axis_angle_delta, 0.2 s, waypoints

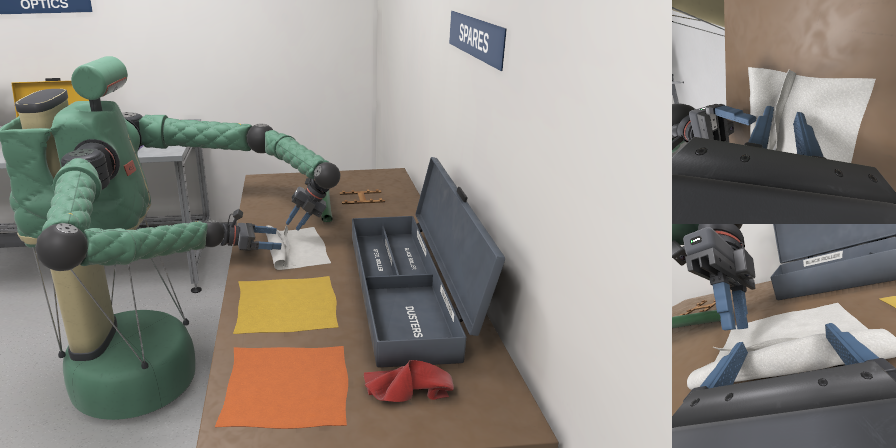R 692 -358 845, 96 19 -20, 19 -98 1, 110. L 751 -258 849, -57 -1 -82, 82 2 -57, 30. Base. Camera 849 -2092 1686, 2 91 -42, 100 -3 -2

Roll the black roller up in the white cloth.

right position: 0.8 0.1 -0.4; rotation: 0.24 0.97 0.01 1.2
left position: 2.0 0.4 1.0; rotation: 0.00 -1.00 -0.02 1.9
base: 0.0 0.0 0.0
